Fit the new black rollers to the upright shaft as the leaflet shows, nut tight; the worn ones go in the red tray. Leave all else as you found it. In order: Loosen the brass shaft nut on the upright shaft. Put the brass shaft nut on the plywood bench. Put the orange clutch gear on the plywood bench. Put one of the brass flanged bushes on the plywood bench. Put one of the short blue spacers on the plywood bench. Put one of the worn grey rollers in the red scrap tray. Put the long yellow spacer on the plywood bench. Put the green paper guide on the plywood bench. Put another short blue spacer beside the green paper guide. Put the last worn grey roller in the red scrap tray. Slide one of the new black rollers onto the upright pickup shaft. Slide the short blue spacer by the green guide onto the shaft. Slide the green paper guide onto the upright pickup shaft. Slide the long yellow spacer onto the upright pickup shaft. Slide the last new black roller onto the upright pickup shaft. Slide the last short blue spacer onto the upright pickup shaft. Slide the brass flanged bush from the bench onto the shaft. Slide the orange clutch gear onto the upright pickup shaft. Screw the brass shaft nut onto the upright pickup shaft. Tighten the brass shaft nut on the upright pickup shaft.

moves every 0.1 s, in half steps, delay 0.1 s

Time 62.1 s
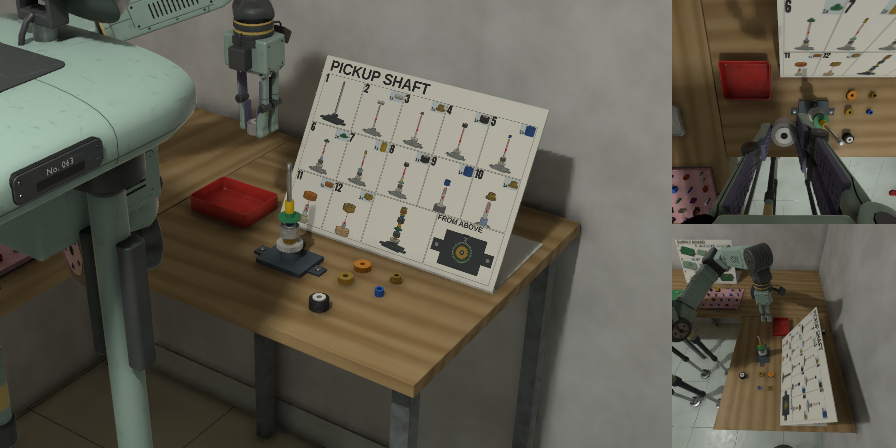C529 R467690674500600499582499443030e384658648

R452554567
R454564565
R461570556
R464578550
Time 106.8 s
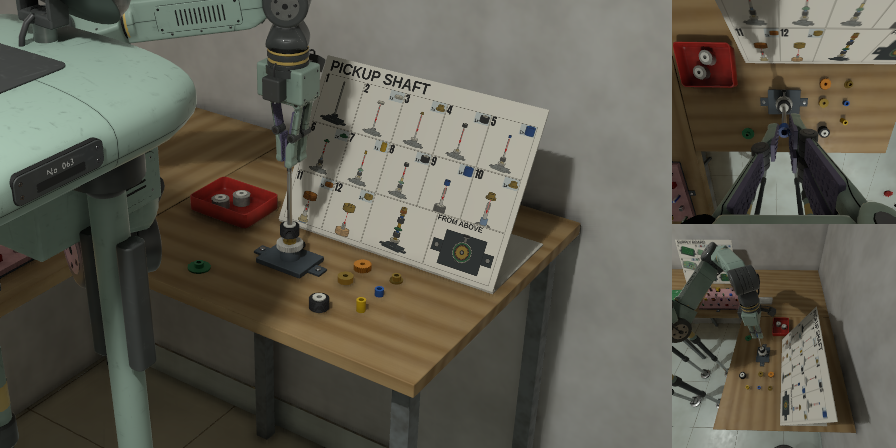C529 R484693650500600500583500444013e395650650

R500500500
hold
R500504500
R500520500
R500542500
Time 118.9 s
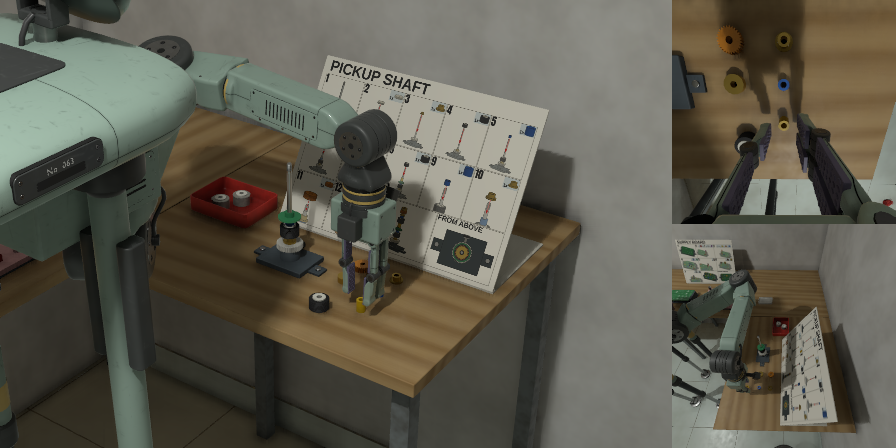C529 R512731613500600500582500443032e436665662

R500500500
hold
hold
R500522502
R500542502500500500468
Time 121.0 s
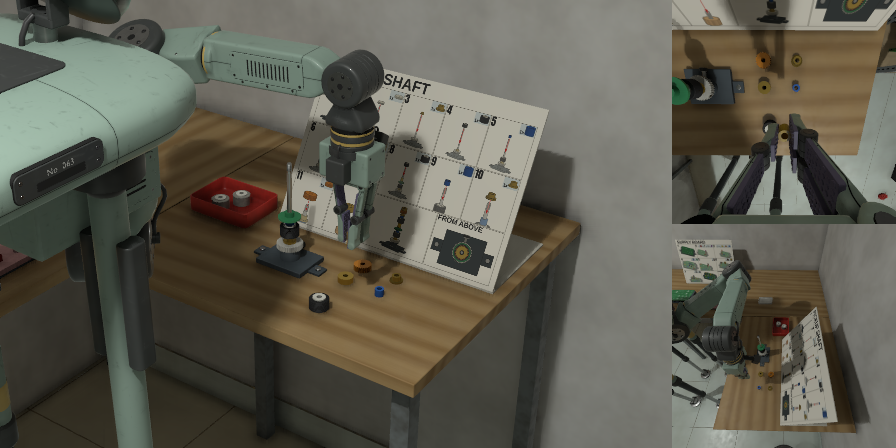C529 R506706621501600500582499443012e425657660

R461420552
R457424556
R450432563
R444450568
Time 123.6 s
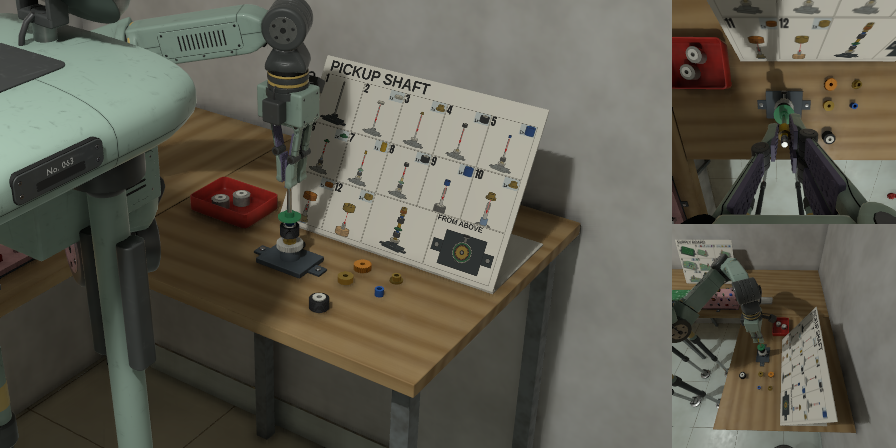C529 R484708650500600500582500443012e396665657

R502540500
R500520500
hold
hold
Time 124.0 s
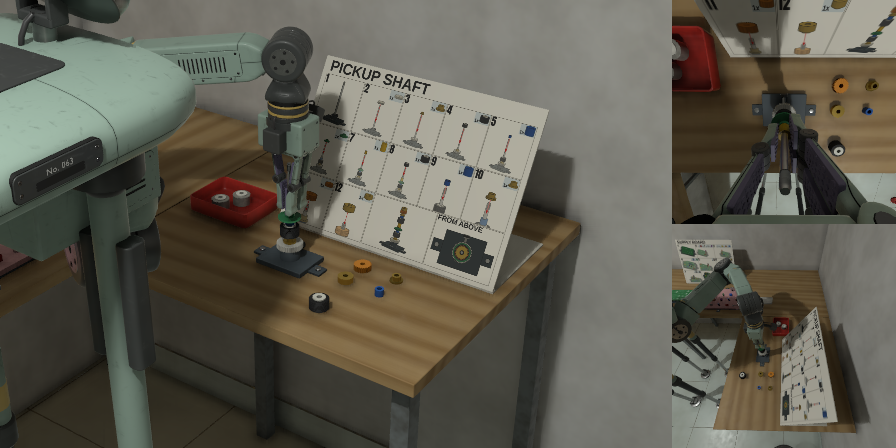C529 R484713650500600500582500443012e395668657

R502500500500500500512
hold
hold
hold
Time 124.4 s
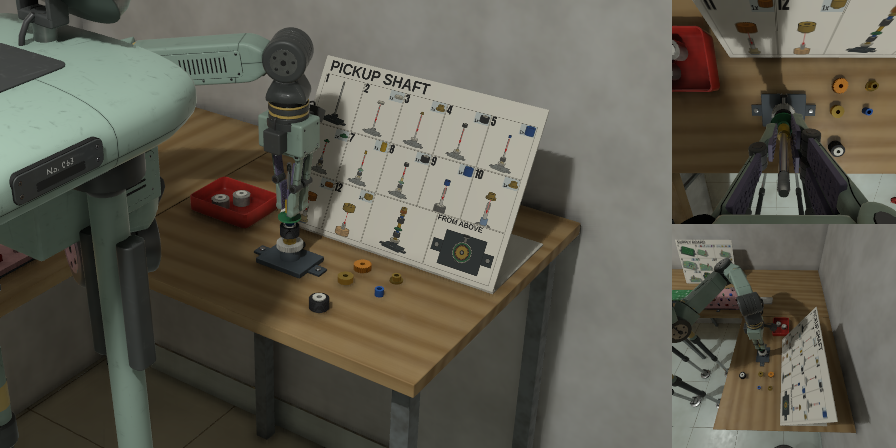C529 R484714650500600500582500443024e395668657

R498496500
R500482500
R500462500
R500442500
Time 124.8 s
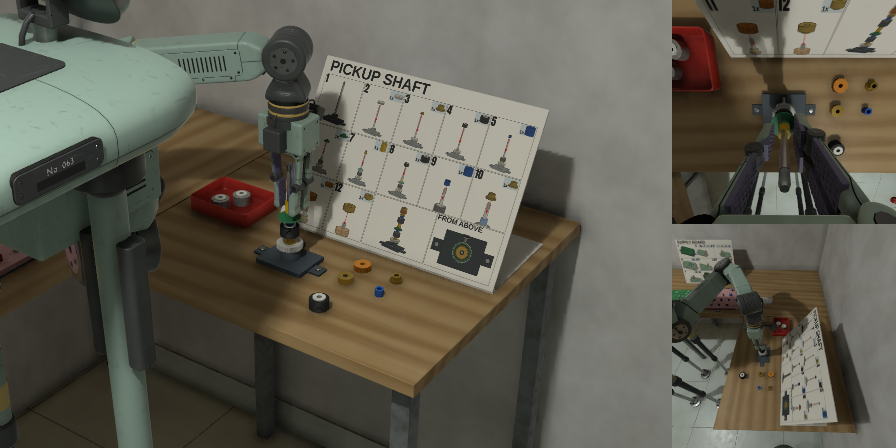C529 R484709650500600500582500443024e395666657

R500430500
R500426500e511470493
R501426494500498500524e513468493
R511438469
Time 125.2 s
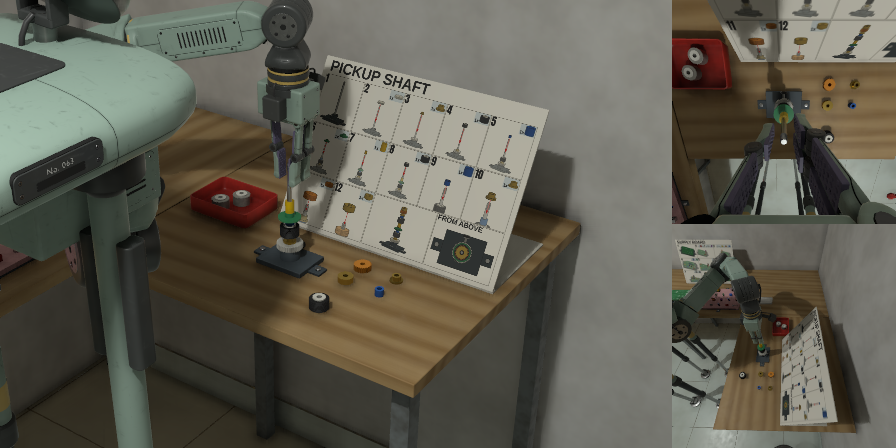C529 R484696650500600500582500443024e397659655

R522456438
R530486413
R533518406
R532550411
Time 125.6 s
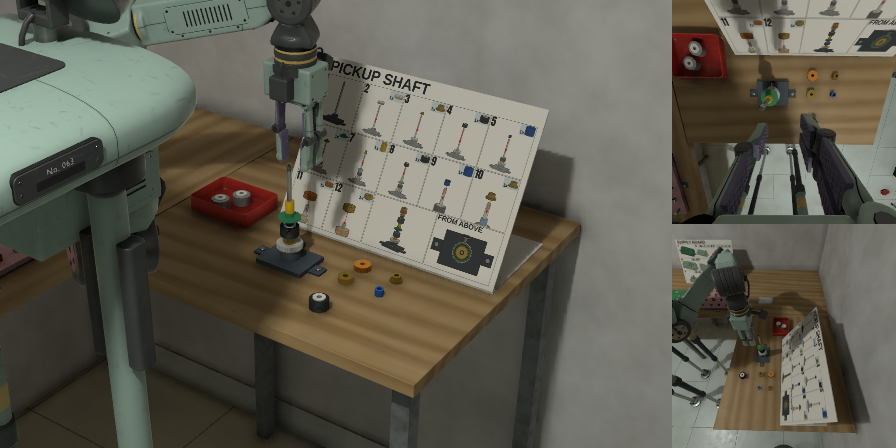C529 R490690633500600501583500444048e405651654

R529574421
R522588438e545536526
R519598448e548560536
R515606462e537556529
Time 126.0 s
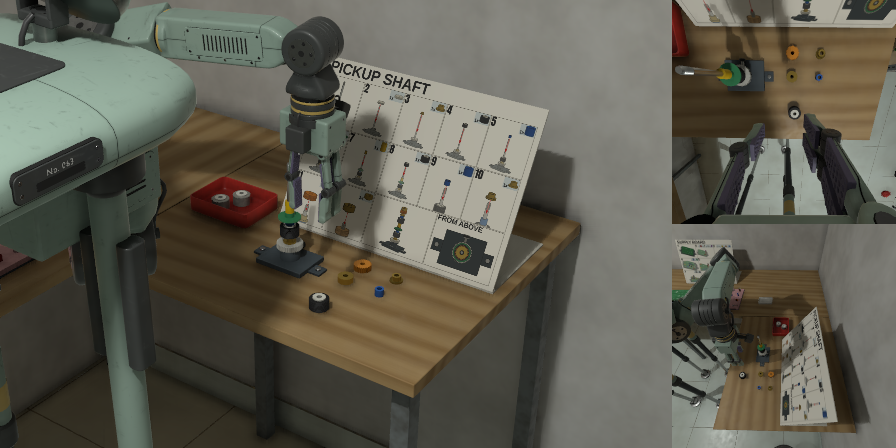C529 R495708618500600501583500444048e415656659

R510606473e526544520
R504594484
R502574496
R500544500
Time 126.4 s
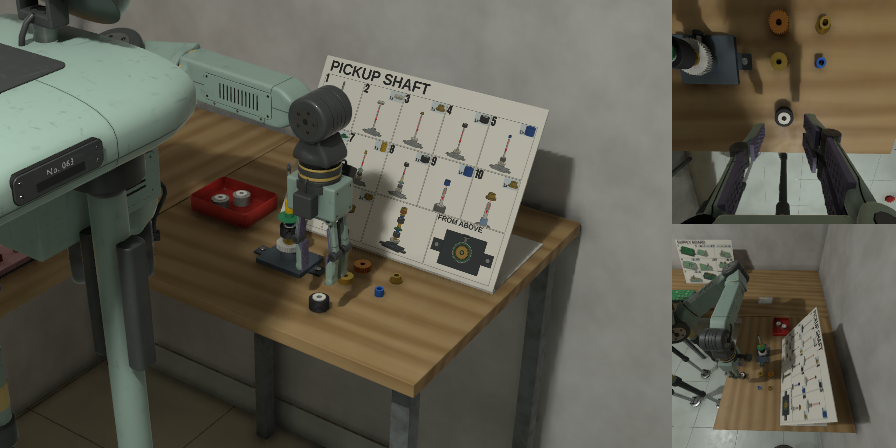C529 R496728614500600500583500444048e419664662

R500520500
R498506500
hold
R500500500
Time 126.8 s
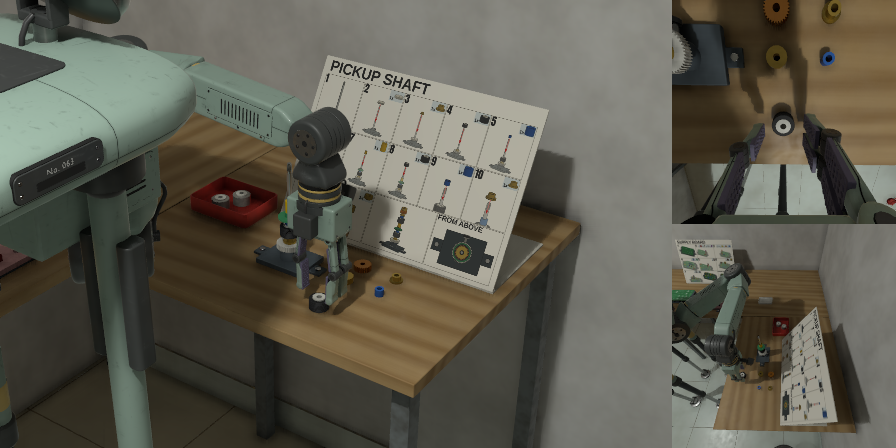C529 R496731614500600500583500444049e419665662

hold
R500504500
R500524502
R500542502
R500532500
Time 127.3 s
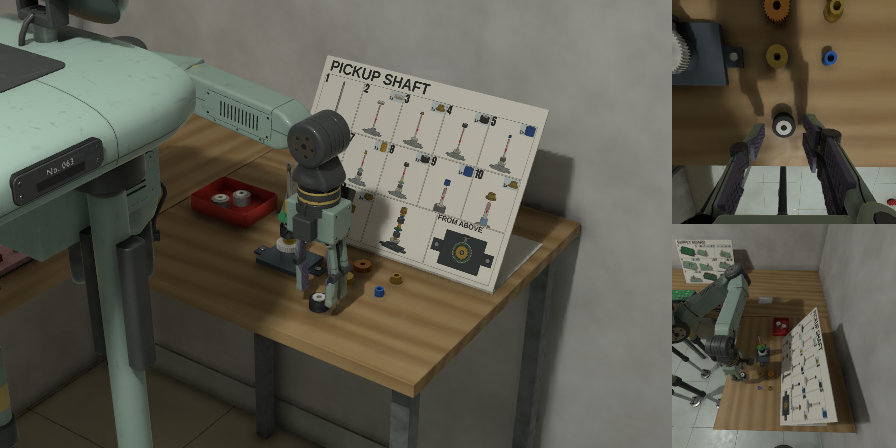C529 R496735615500600500583500444049e420667663

hold
R500498500500500500500
R500498502500500500460
R500500502500500500460
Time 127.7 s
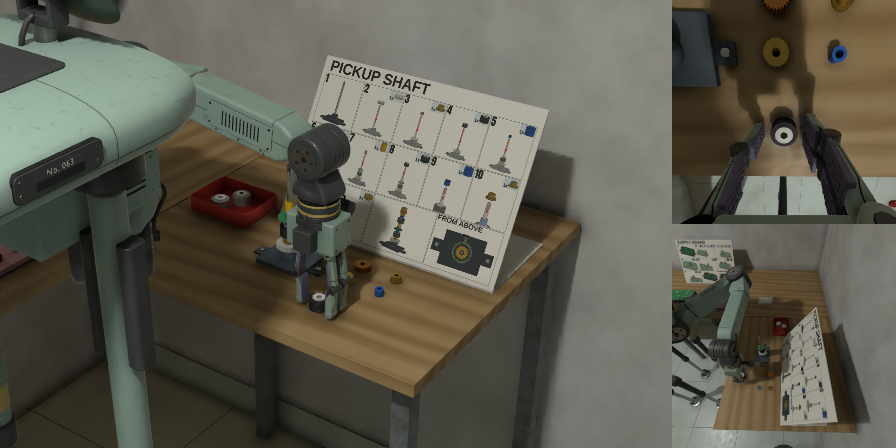C529 R496737615500600500583500444049e420668663

R500500500500500500460
R500500500500500500460
R500500500500500500465
hold
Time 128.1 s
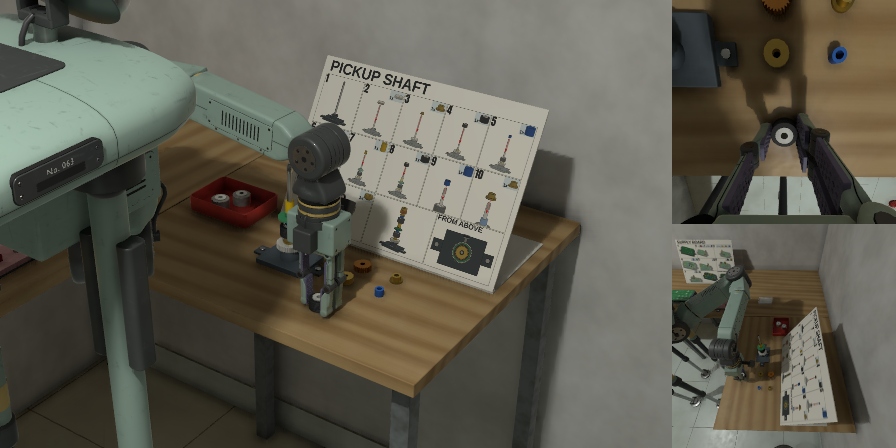C529 R496737615500600500583500444031e420668663

hold
hold
R500496500
R500470500
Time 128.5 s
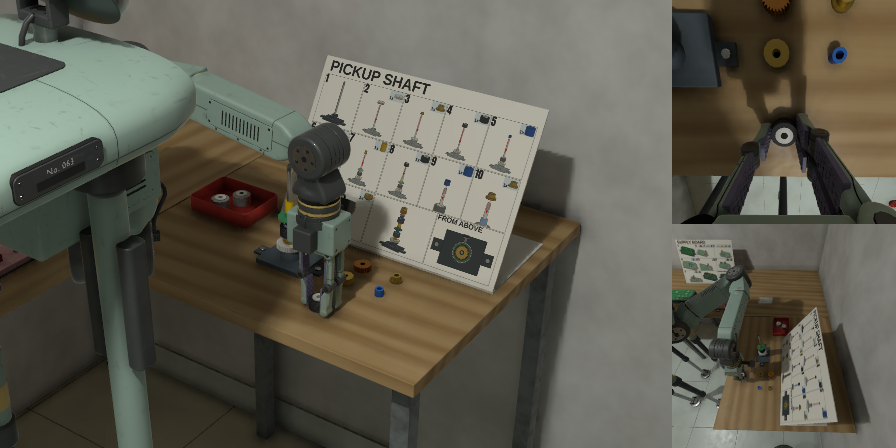C529 R496737615500600500583500444030e420668663

R500440502
R497414508
R495398514e481468488
R492390525
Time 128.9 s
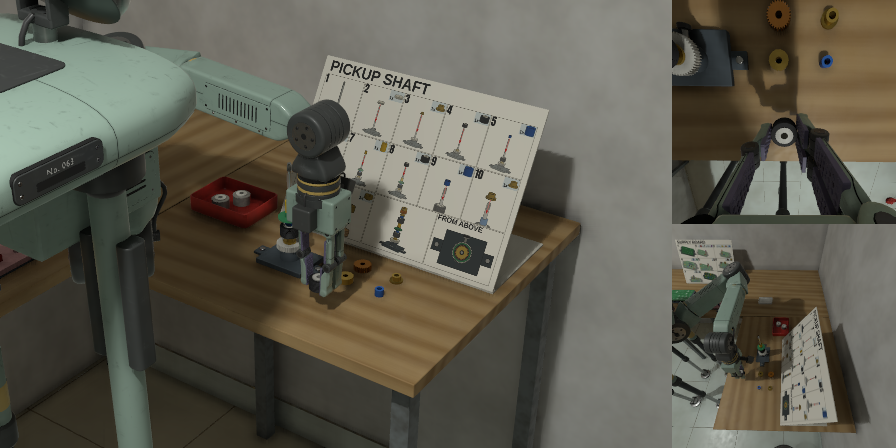C529 R496719617501600500583499444030e416661660

R489394531
R484396542
R483400550
R478410562
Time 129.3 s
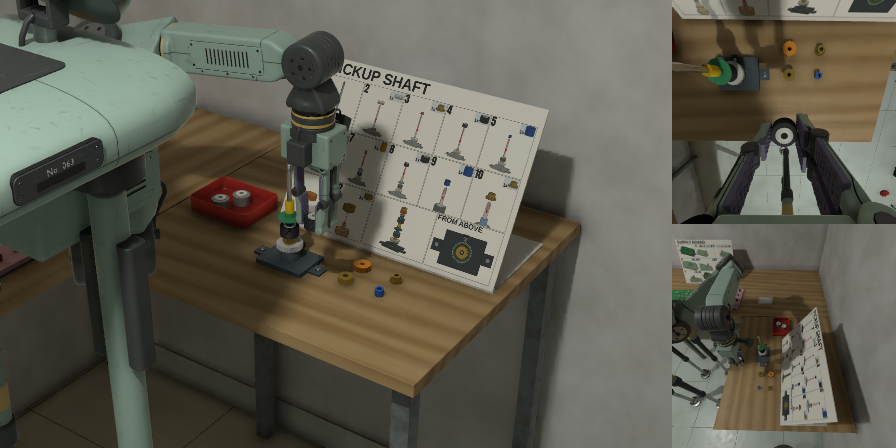C529 R493699624501600500583499444030e410655657

R475426575e473498492
R468454591
R467486596e459508492
R471514577e458498486
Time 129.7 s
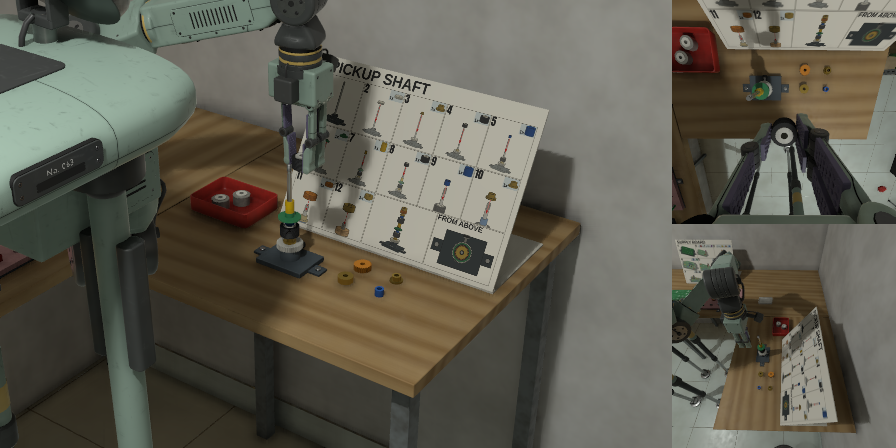C529 R486686643500600499583499444030e402656655

R483528550e469502491
R492524525
hold
hold
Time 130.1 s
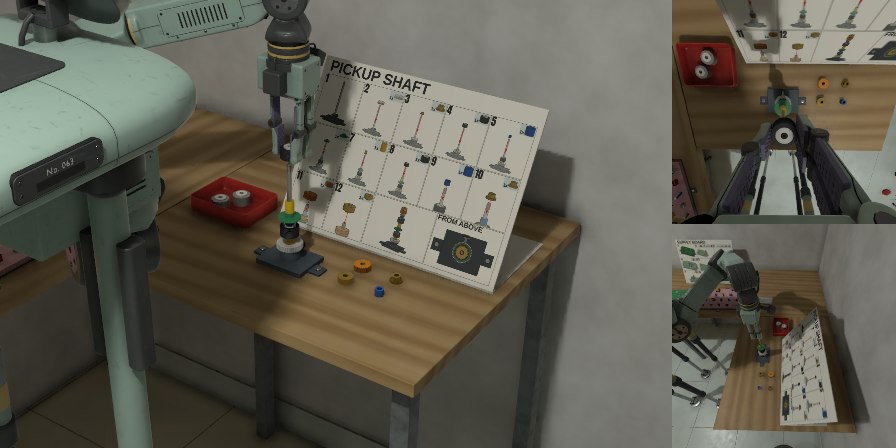C529 R484690650500600500583500444030e398656654

hold
R500502500
R498506498
R498514498
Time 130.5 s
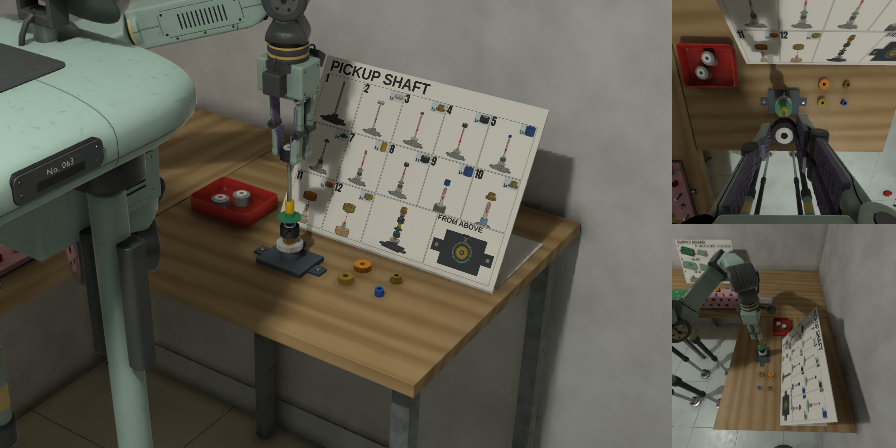C529 R484690650500600500583500444030e398657654

R500518500
R500514500
hold
R500500500
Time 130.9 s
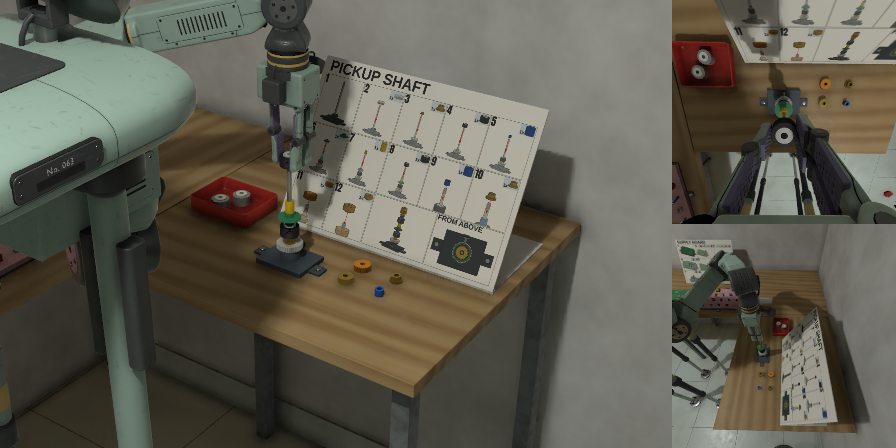C529 R484693650500600500583500444030e397658655

hold
R500506500
R500536500
R500568500
R500572500
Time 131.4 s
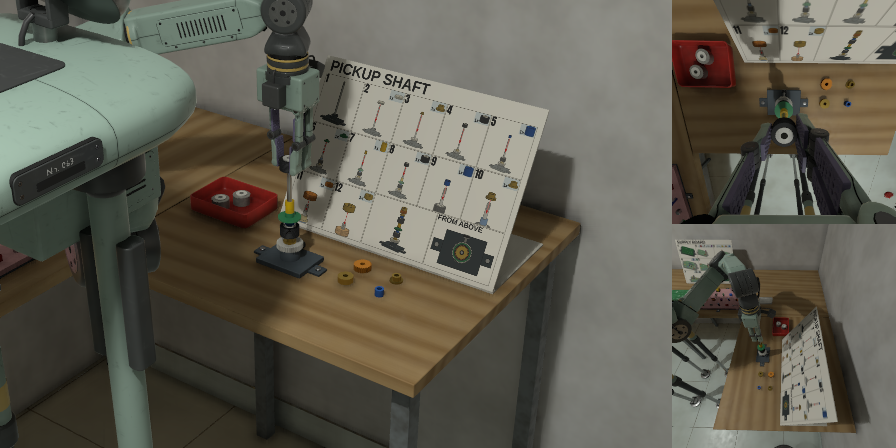C529 R484698650500600500583500444030e396661656

R500556500
R500528500
hold
hold
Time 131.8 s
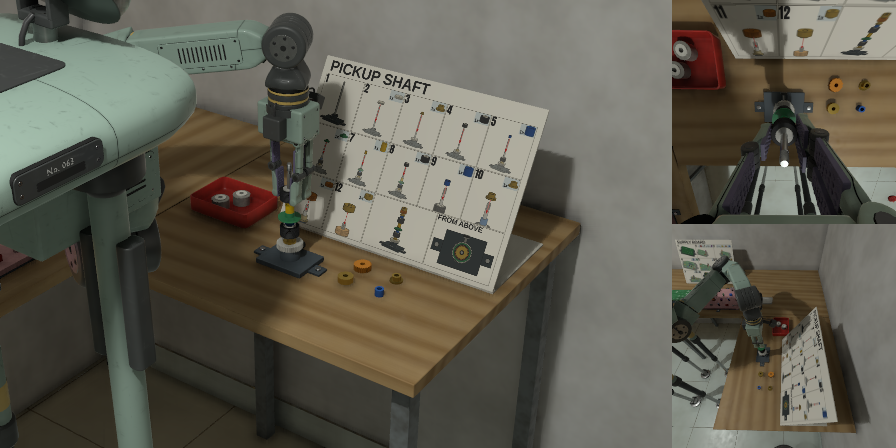C529 R484708650500600500583500444030e395665656

R500500500500500500512
hold
hold
hold
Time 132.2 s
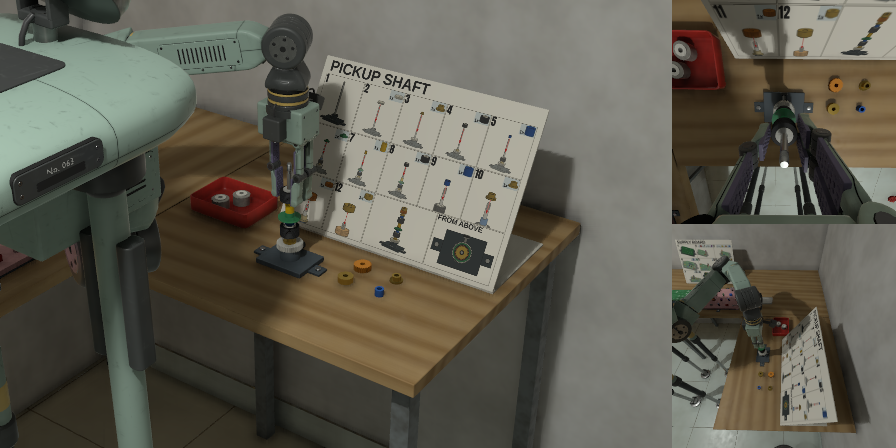C529 R484708650500600500583500444042e395665656

R500496500
R500476500
R500452500
R500430500
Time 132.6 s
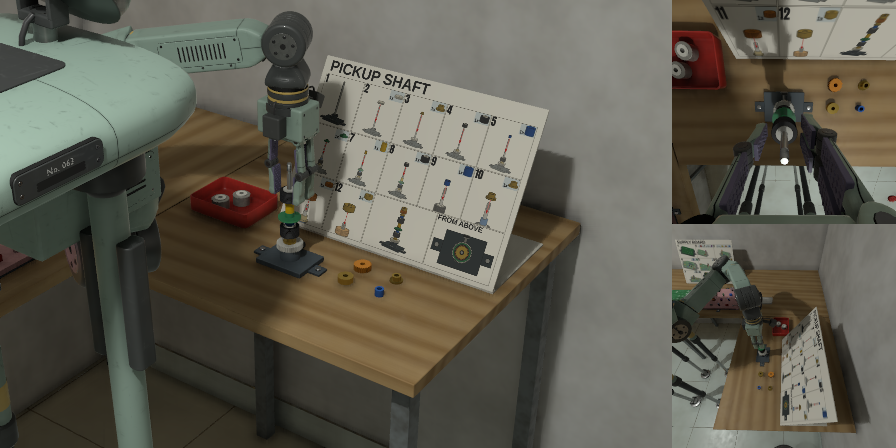C529 R484703650500600500583500444042e396662656

R504420498500500500490
R527430483
R551452467
R570482453
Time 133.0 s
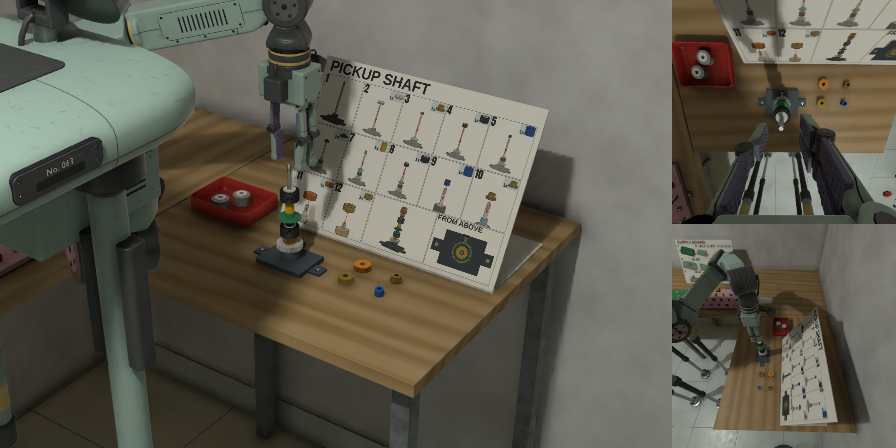C529 R487689647500600500583500444033e403653654

R579510444e581482510
R577536447
R572554453
R566568456
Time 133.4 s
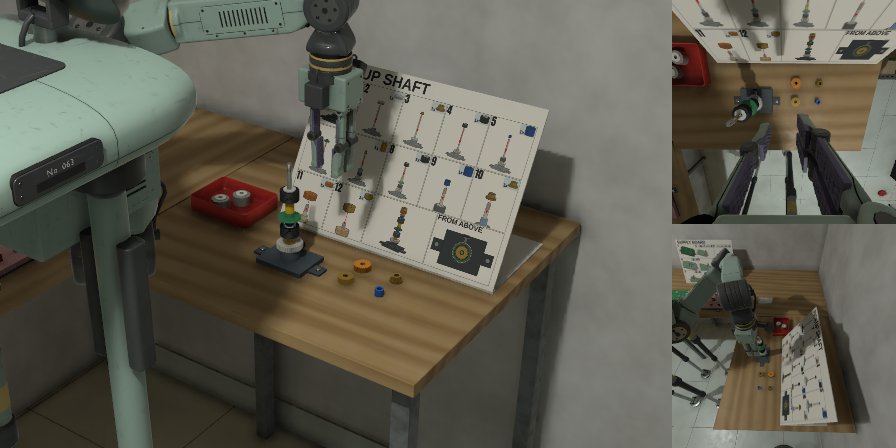C529 R506694635500600500583500444032e420651656

R559576460e564524514
R549584465e563558524
R543594470e557566525
R532598479e540554516
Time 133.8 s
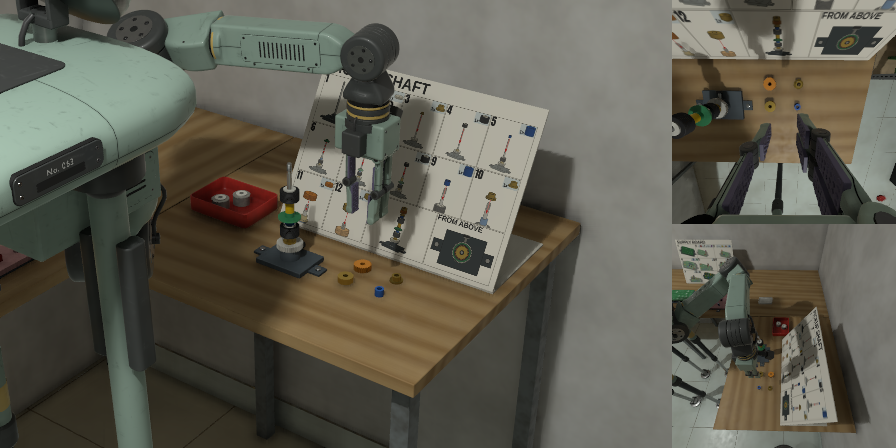C529 R517712627499600500583500444032e433660660

R523598484e527544512
R511584491
R504564498
R498536500
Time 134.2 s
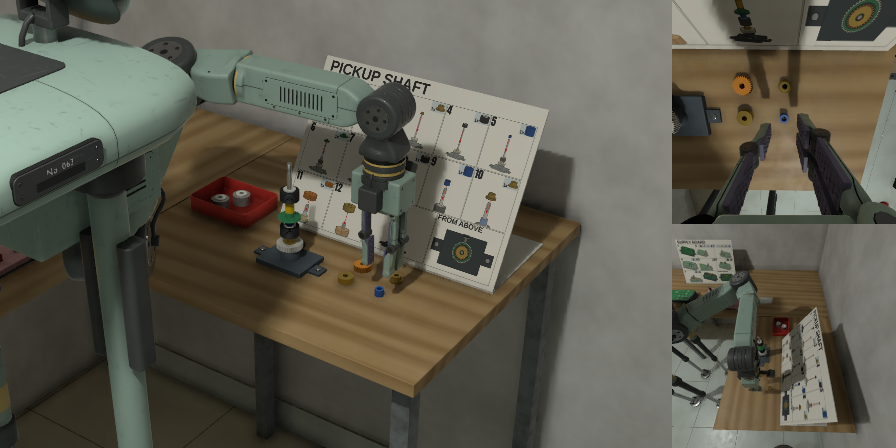C529 R520730625500600500583500444032e438667662

R498516500
R500504500500500500500
hold
hold
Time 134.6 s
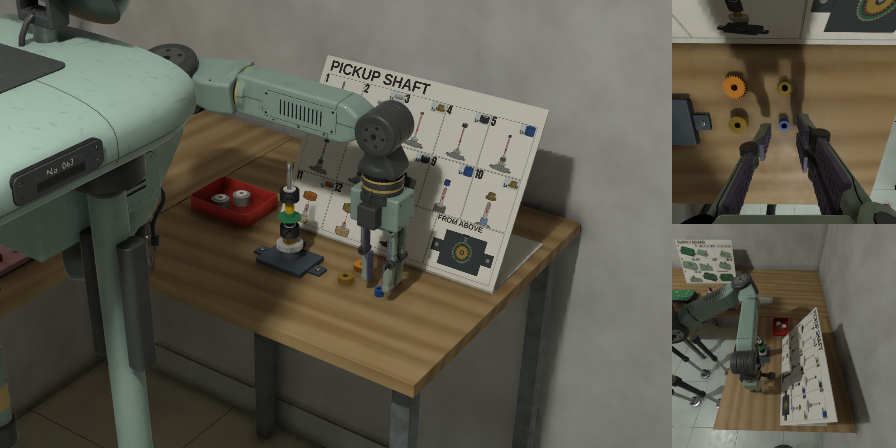C529 R520732625500600500583500444032e438668663

hold
R500522500
R500540500500500500468
R500530500
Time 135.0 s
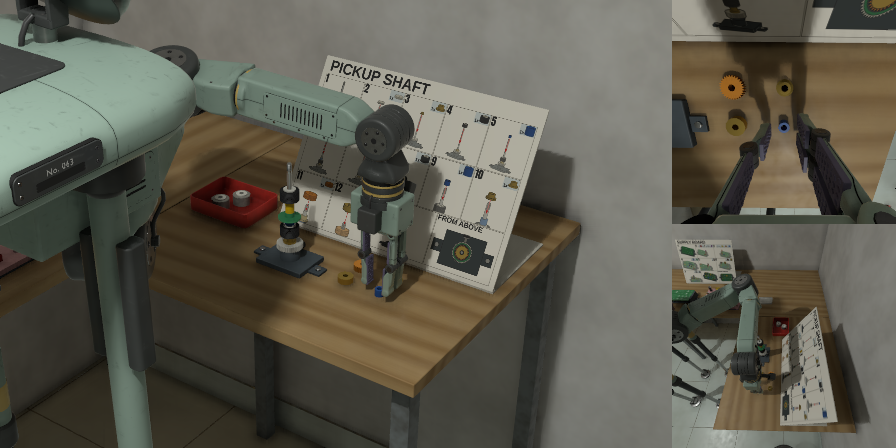C529 R520737625500600500583500444031e438670663

hold
hold
hold
hold
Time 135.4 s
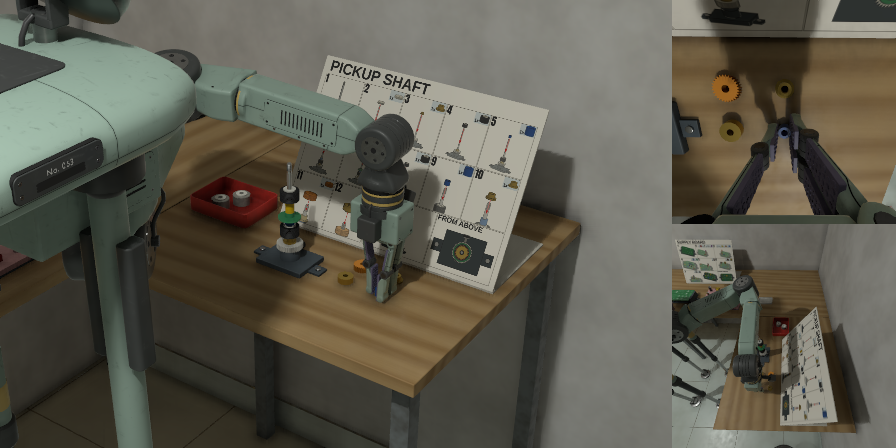C529 R520738625500600500583500444013e438671663

hold
hold
R500496500
R500476500
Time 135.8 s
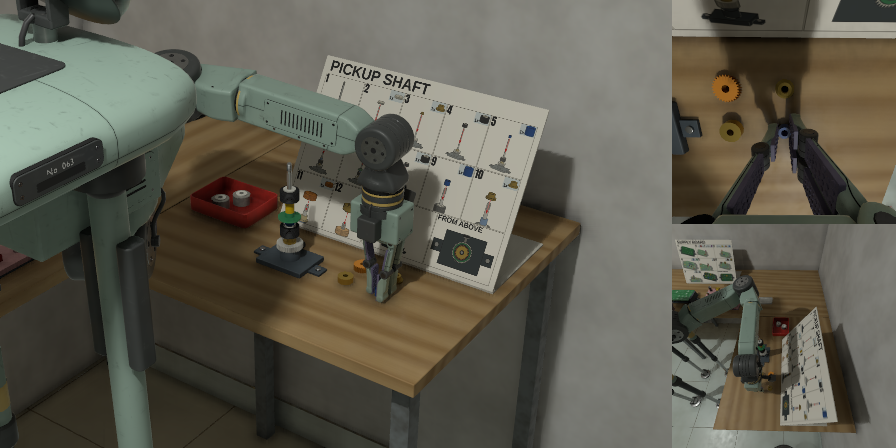C529 R520737625500600500583500444012e438671663

R498450502
R492422505
R487406509
R477402516e471466493
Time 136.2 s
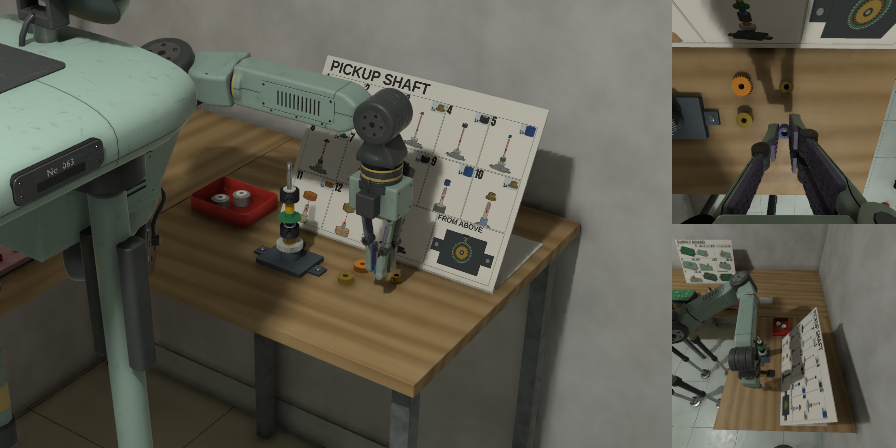C529 R518722626500600500583500444012e435664662

R468404523
R460410528
R457414530
R451418535
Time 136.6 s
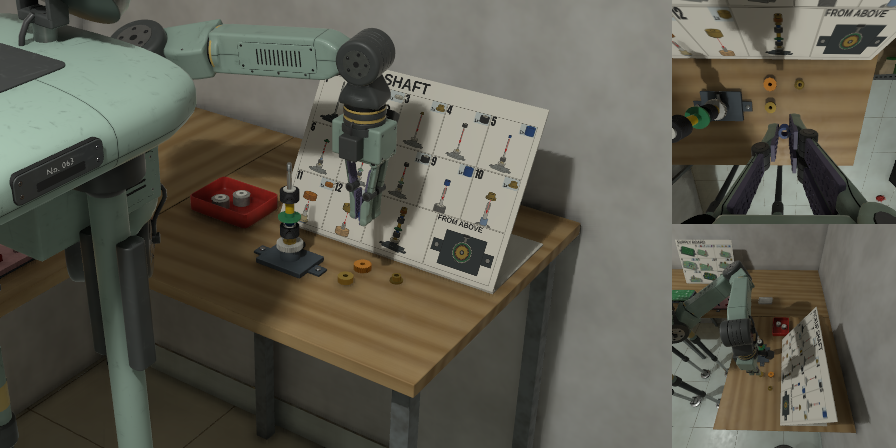C529 R510702631501600500583500444012e426657660

R443422539
R438436544
R428448549
R423472553
